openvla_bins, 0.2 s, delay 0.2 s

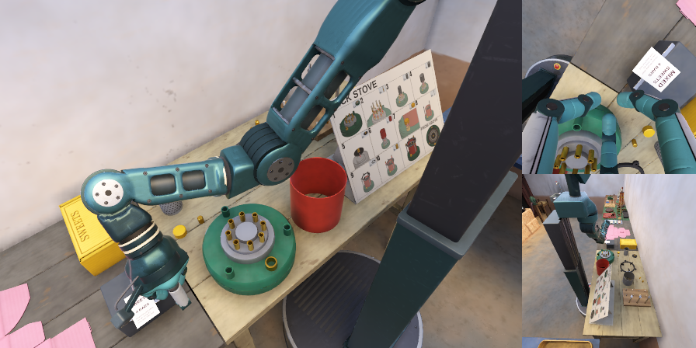R -165 220 575, 4 68 73, -69 -51 51, 24, tips 0 -20 153, 17 10 152, -17 10 152. Base. Camera 707, -9 -69 -72

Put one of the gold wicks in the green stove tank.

123 111 159 134 101 142 41 128 128 128 128 128 128 128 128 128 128 128 128
